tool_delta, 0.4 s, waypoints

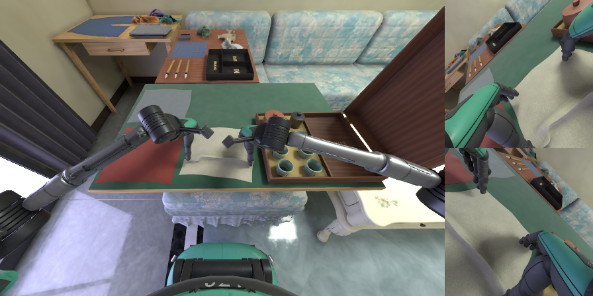R 86 440 318, 1 100 0, -17 0 98, 96, tips 15 -12 123, 21 106 124, 4 107 125, -12 107 122, -28 103 103. L -104 417 327, 1 100 1, -16 1 -99, 96, tips 15 12 123, 21 -105 125, 4 -106 126, -13 -107 122, -28 -102 104. Base. Head 0 42. Camera 1218, 0 81 59, 100 0 0

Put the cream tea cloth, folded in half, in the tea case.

R500500504t500500500i500499500m500499500r500500500l500501500 L500500500t500500501i500499500m500500500r500501500l499498498 B500500500 E500500
